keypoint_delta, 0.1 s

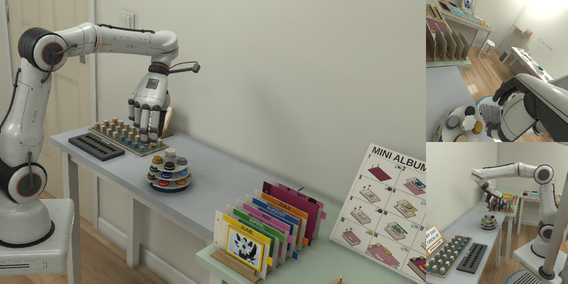R -134 614 1403, 0 100 0, -22 0 -98, 56, tips 21 28 176, 33 105 178, 9 105 178, -14 57 94, -30 56 84. Base. Camera 1595, 3 40 91, 100 -8 0

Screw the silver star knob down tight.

R477482488487500494510498500t500500500m500500500r500500500l500500500
